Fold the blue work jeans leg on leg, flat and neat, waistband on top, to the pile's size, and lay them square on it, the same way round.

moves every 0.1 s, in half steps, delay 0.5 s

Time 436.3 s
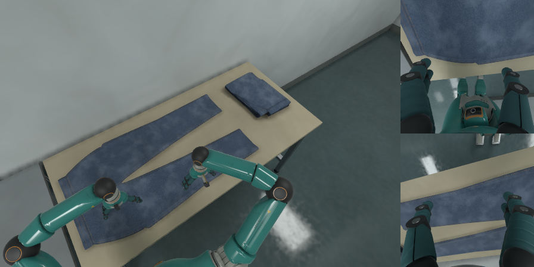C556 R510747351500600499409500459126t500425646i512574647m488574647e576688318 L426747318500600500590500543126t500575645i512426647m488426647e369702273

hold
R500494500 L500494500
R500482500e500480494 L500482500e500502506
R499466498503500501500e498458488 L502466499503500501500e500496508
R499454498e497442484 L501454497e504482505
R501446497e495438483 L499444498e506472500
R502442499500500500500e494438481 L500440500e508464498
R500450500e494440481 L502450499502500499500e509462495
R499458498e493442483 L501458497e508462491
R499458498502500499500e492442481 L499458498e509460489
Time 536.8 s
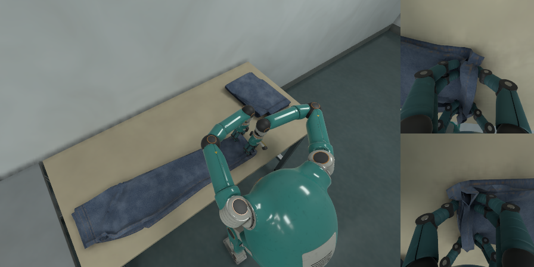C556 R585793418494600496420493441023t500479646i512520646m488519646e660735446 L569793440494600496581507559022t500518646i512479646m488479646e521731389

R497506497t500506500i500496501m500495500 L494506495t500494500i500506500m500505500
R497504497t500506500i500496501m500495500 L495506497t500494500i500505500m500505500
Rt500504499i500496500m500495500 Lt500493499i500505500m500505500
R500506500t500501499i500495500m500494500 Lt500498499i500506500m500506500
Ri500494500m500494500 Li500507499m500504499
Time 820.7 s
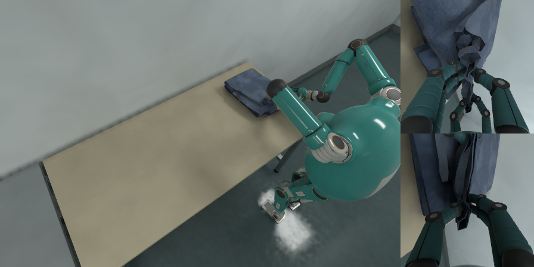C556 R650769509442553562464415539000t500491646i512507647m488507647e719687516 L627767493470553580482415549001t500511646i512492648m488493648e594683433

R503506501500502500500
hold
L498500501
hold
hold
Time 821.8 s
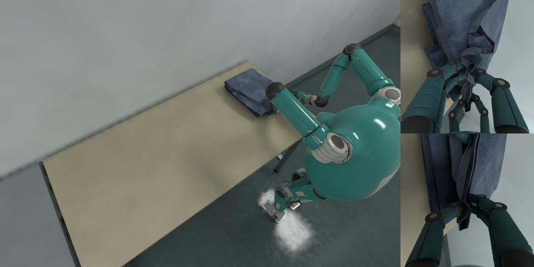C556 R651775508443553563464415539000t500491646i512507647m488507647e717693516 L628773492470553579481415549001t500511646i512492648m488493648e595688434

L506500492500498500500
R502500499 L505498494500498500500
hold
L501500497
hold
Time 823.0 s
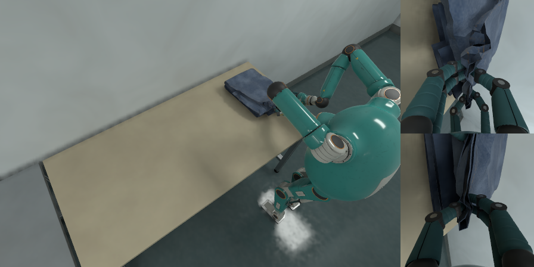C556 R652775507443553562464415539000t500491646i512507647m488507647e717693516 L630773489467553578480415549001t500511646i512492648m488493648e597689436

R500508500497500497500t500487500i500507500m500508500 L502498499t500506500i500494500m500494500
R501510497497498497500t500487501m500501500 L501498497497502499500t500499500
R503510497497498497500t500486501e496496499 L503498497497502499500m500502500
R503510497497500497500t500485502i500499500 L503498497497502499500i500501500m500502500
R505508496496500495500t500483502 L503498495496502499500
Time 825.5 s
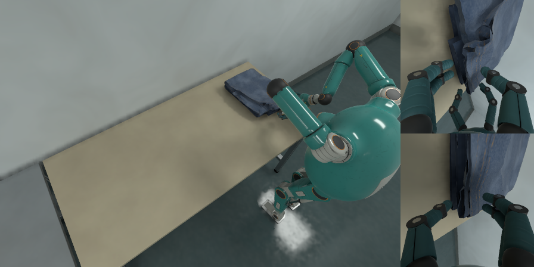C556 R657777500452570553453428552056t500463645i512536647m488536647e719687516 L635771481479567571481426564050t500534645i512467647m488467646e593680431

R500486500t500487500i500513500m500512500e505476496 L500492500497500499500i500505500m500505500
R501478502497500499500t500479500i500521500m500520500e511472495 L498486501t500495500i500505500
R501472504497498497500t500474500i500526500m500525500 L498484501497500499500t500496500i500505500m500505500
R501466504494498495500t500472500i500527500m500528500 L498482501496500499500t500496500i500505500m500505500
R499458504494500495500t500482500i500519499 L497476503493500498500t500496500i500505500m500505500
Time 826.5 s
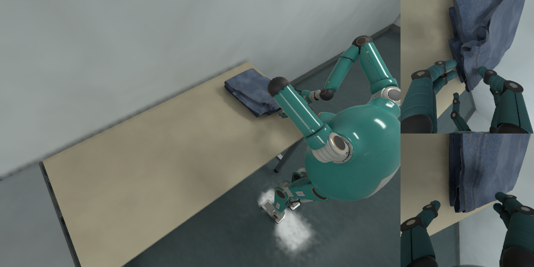C556 R658769501454574549450433554121t500430646i512568648m488568647e724676514 L634767481480571568480429568036t500527645i512474647m488474646e593674428

R494454523491502490500 L488476508491496497500t500496500i500505500m500505500
R493456525491504490500 L485478513489496497500t500496500i500505500m500505500
R490452528491504492500 L484474515491498497500t500496500i500505500m500505500
R491456530489502493500 L481478514491498497500t500496500i500505500m500505500
R491458530489502493500 L479482515491496497500t500496500i500505500m500505500
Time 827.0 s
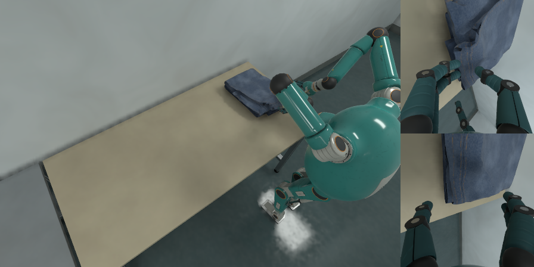C556 R658755505461581544446441560126t500425646i512573647m488574647e732661508 L632759482481576563478435572022t500521645i512482647m488482646e593665423

R489462531491504492500 L480486517489496497500t500496500i500505500m500505500
R487464531491504492500e497486490 L481488519489496497500t500496500i500505500m500505500e508482493
R487466533491502490500e493488492 L481492519488496495500t500496500i500505500m500505500e510486497
R486466536491502492500 L481494519488494495500t500496500i500505500m500504500
R484470536491504492500 L481496519488494495500t500496500m500503500
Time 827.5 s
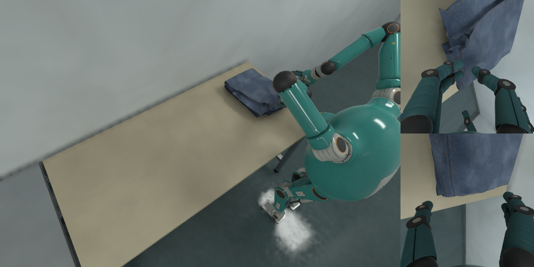C556 R656743512469588536444452567126t500425646i512573647m488574647e738653504 L627753485481582554474443577009t500515645i512489647m488489647e592658418

R483470539491504492500 L481494520491494497500t500496500
R483474539491502492500 L481496520491494497500t500496500
R482476537491502492500 L483498520491494497500t500494497i500506497m500506497
R485480532492502494500 L484498517492496496500t500484491i500514493m500514493
R485484526494502495500 L486500515492496496500t500475484i500521488m500521488
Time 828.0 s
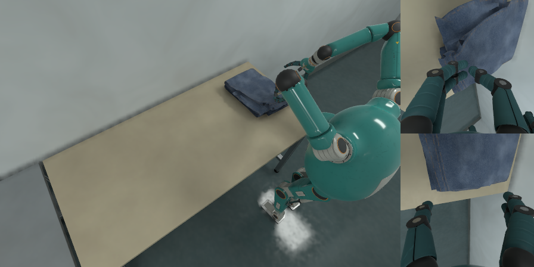C556 R652733521477593529443463573126t500425646i512573647m488574647e736652502 L622751490483588544468453582000t500509645i512495647m488495647e594656418

R489490520497502497500 L491498511t500481488i500516491m500516491
R492494515499502498500 L494498506497498499500t500488494i500510495m500510495
R497496509499502498500 L497500503t500495498i500504498m500504498
Lt500502500i500499500m500499500
R500500500 Lt500503501i500498501m500498501
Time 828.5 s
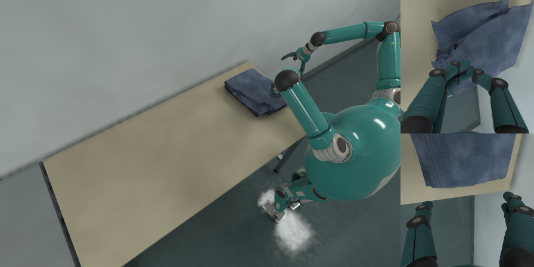C556 R648728529483596522442472577126t500425646i512573647m488574647e730654504 L618751494484592536463460584000t500504644i512499645m488499645e593659420

Lt500502500i500499500
hold
L499504498
L501510496e505498503
L502518493
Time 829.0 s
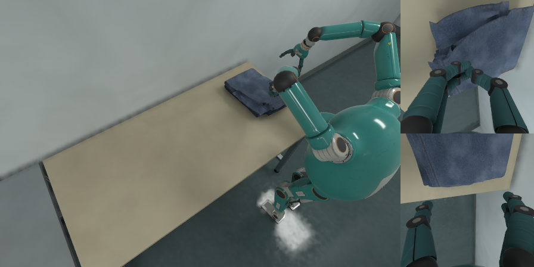C556 R647726532485597521443474578126t500425646i512573647m488574647e728655504 L617750496485593534461462584000t500505644i512498646m488498645e593660420

L505522494
L506528492
L505530490
L503532491m500501500
L506534492
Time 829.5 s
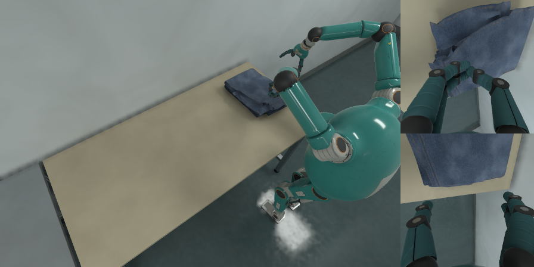C556 R647726532485597521443474578126t500425646i512573647m488574647e728655504 L617752495484593534461462584000t500506644i512497646m488497646e593660420

L506534494
L505534494
L503534495t500499500i500501500e506512513
L505534494
L506532494t500495498i500506498m500505498
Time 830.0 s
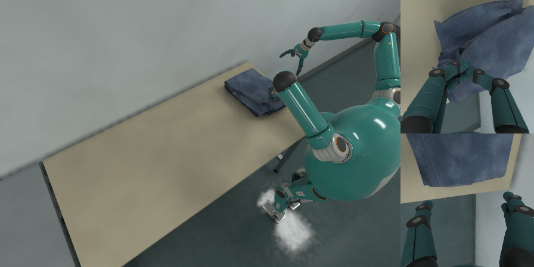C556 R647726532485597521443474578126t500425646i512573647m488574647e728655504 L619762492484593534461462584000t500506644i512497646m488498646e594663423

L504532492t500484491i500514493m500514493
L505530494t500475484i500522488m500521488
L505526494t500474483i500521487m500521487
L503518497t500476484
L503514497t500477485i500518489
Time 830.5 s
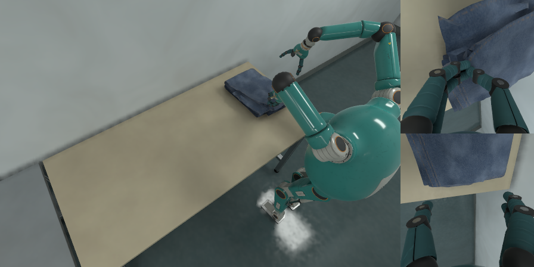C556 R647726532485597521443474578126t500425646i512573647m488574647e728655504 L620770491484593534461462584000t500506644i512498646m488498646e595668426

Lm500517489
hold
hold
hold
hold
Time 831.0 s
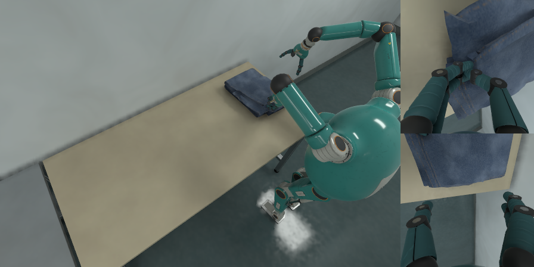C556 R647726532485597521443474578126t500425646i512573647m488574647e728655504 L621776490484592535461462584000t500501642i512503644m488503644e595671428

L500496500
L500486500m500516490
L500472500
L500462500e505472488
L499458503e504468486
L499458503t500479486
L498458501
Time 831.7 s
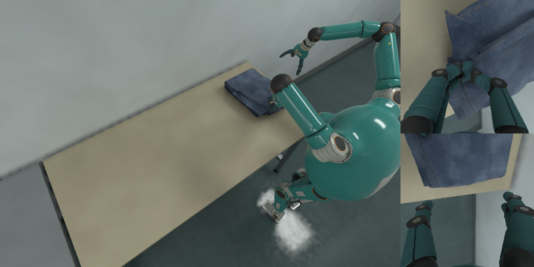C556 R647727532485597521443474578126t500425646i512573647m488574647e728655504 L621775490484592535461462584000t500501642i512503644m488503643e594671428

L498456501
L500458500
L501460502t500480486i500516490m500515490
L498470501
L498480501t500479486m500516490
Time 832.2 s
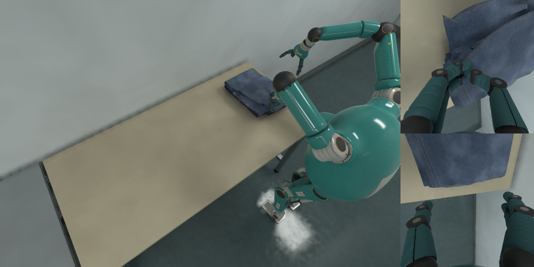C556 R647726532485597521443474578126t500425646i512573647m488574647e728655504 L621764490484592535461462584000t500501642i512503644m488503643e594663424

L500490500t500484490i500512493m500511493
Lt500490494i500507496m500507496
Lt500496497i500502498m500502499
L500500500t500502500i500498501m500498501
Lt500506502i500495502m500495502
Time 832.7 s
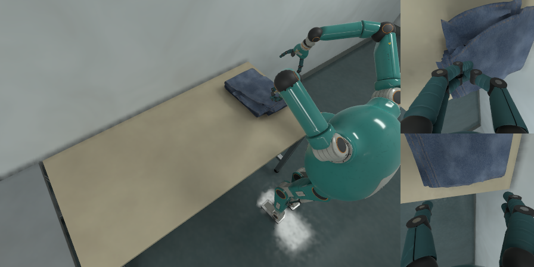C556 R647726532485597521443474578126t500425646i512573647m488574647e728655504 L621754490484593535461462584000t500501642i512503644m488503644e594659420

L498494501t500520507i500479507m500479507
L496488501498500501500t500552509i500455509m500447509
L492482502t500567504i500437504m500436504
L490478503497500499500t500554497i500449499m500447498
L486470502t500531493i500462493m500466492e497486484
L482466503499498498500t500513495i500481494m500484494
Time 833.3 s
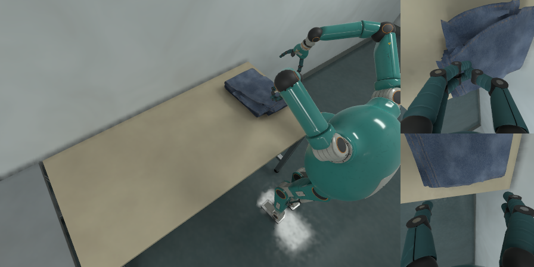C556 R647726532485597521443474578126t500425646i512573647m488574647e728655504 L621754490484593534461462584000t500504642i512499645m488499645e594658420

L478464505i500491496
L478470505497498499500t500502499i500498498m500498498
L477468507t500499500
L476470505498498501500t500499500
L476472503496500499500t500499500i500500499
